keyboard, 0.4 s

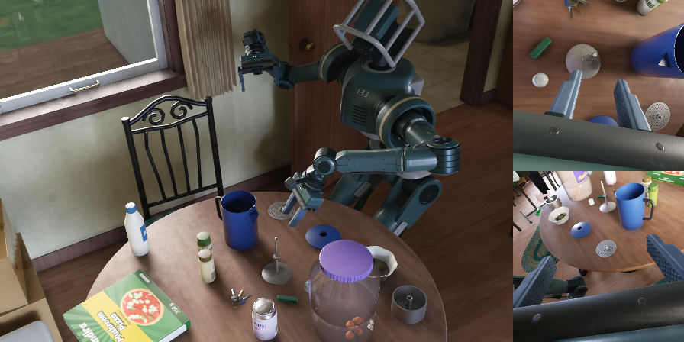R -36 970 1804, 11 42 -90, -99 6 -9, 110. L 42 1098 1248, -47 88 -4, -32 -13 94, 41. Base. Camera 1317, -3 60 80, 100 5 0

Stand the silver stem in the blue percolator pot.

L> a40 f26 s13 k7 q12 l2
